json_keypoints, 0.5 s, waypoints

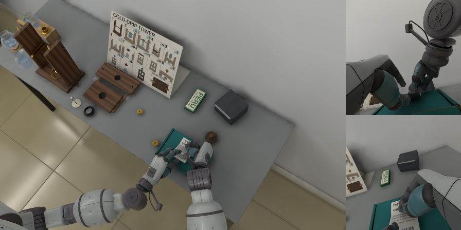R 686 -117 86, 19 72 -67, 88 -42 -21, 0, tips 21 49 154, 26 63 154, 9 56 79. L 610 -93 117, 80 -28 -53, -59 -15 -80, 12, tips 21 -33 153, 24 -77 155, 9 -54 92. Base. Camera 290 -377 1461, 33 26 -91, 46 -88 -9
{"right": {"points": [663.5, -203.3, 166.4, 677.4, -112.5, 88.5, 695.1, -121.0, 84.4], "thumb": [20.9, 49.0, 153.6], "index": [25.7, 63.2, 154.4], "middle": [8.8, 55.9, 78.7]}, "left": {"points": [514.8, -59.7, 180.9, 601.1, -95.9, 104.1, 619.8, -91.1, 129.5], "thumb": [20.8, -33.2, 153.4], "index": [23.8, -77.4, 154.6], "middle": [8.8, -53.6, 91.9]}, "base": [0.0, 0.0, 0.000]}

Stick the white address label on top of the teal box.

{"right": {"points": [663.2, -202.0, 158.2, 676.2, -111.8, 79.5, 694.2, -120.5, 75.1], "thumb": [22.0, 60.5, 150.2], "index": [27.2, 55.6, 151.6], "middle": [8.9, 55.5, 78.2]}, "left": {"points": [509.2, -59.3, 183.1, 596.2, -95.3, 107.5, 613.0, -91.1, 130.0], "thumb": [21.7, -37.5, 152.7], "index": [23.8, -77.1, 154.5], "middle": [8.8, -53.8, 92.9]}, "base": [-0.1, 0.0, 0.000]}
